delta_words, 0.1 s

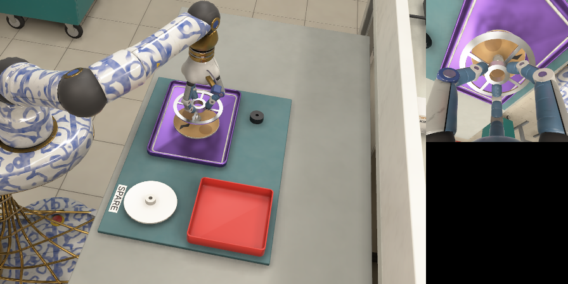R 25 972 1075, 0 100 0, -99 0 10, 33, tips 0 -24 146, 21 13 146, -22 12 146. Base. Camera 1057, 4 72 69, 100 -6 0

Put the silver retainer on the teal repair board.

R right 27 up 1 near 14 cw 1 close 15t500515494i480488490m520489490 B500500500
